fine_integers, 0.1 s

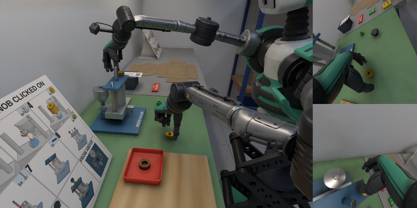R 687 2 193, 0 0 -100, 76 -64 0, 48, tips 18 14 125, 24 77 125, 7 76 125, -10 40 66, -21 39 60. L 424 130 36, 2 0 -100, -52 85 -1, 68, tips 15 -5 125, 24 -88 126, 6 -88 126, -10 -40 66, -21 -40 59. Base. Camera 358 685 422, 19 -87 -46, -98 -22 2
68707,221,19317,28464,13230,-14,4752,1795,1368,12494,2403,7660,12530,669,7580,12521,-1007,4040,6576,-2148,3866,5966,42405,13002,3588,-8508,30097,-111,6848,1514,-499,12462,2386,-8845,12561,626,-8848,12560,-978,-4025,6611,-2143,-3955,5928,0,0,0

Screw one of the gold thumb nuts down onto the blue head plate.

68795,-1231,19316,28436,13219,42,3925,1432,2252,12385,2400,7665,12528,666,7585,12518,-1008,4039,6576,-2132,3891,5985,42391,12898,3623,-8506,30094,-100,6911,1520,-441,12462,2384,-8863,12560,624,-8865,12562,-986,-4012,6580,-2125,-3956,5932,-4,-16,0
